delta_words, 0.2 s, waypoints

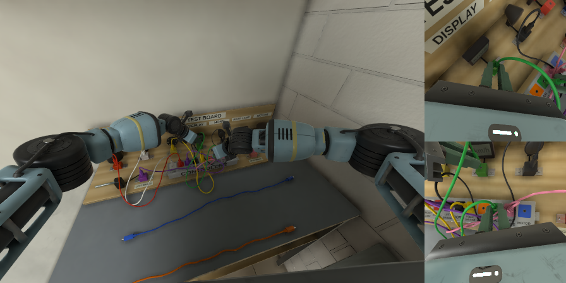R 25 447 452, -33 78 53, 86 1 52, 12. L -74 456 551, 43 78 45, 72 0 -69, 12. Base. Head -4 40. Camera 523, 0 64 77, 100 0 0

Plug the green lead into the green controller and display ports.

R down 6 near 1 tipaway 0 close 12 L down 6 tipaway 0 close 12 B500500500 E500499
